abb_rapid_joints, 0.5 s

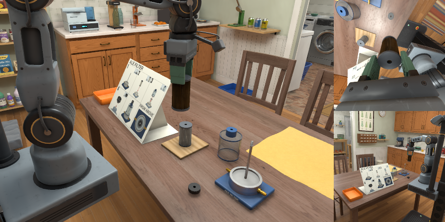R joints 27 -4 106 0 78 -143, 376 -158 1139, 1 0 -100, -90 -44 -1, 52. Torso joints 483. Base. Camera -93 -625 1358, 59 67 -45, 75 -66 0
MoveAbsJ [26.8,-3.8,105.8,0.3,77.7,-142.9], vmax, fine, tool0;
g_MoveTo 52.4;
Set_torso [483.2];
Set_base [0.0,0.0,0.0];

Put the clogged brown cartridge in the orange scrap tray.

MoveAbsJ [26.8,-3.6,105.7,0.3,77.7,-142.9], vmax, fine, tool0;
g_MoveTo 42.7;
Set_base [-61.8,-8.3,15.6];
